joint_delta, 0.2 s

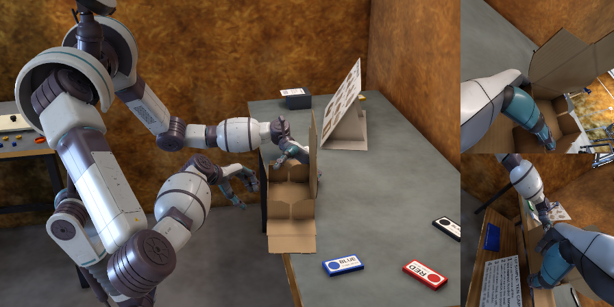R joints 52 49 -82 133 -3 -52 29, 476 -1 68, 50 0 -86, 43 87 25, 58, tips 21 18 153, 30 97 155, 6 97 155. L joints 29 25 -10 80 97 -70 12, 656 144 58, -35 -91 -21, -93 31 22, 119, tips 27 14 150, 30 -130 153, 6 -130 154. Torso joints 539. Base. Camera 487 -1345 946, -4 88 -47, 100 0 -7

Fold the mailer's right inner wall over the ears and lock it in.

R432531548516428505592495t500505499i500495499m500498500 L501496502492505497486489t491494501i500500500m499503501 B500500500
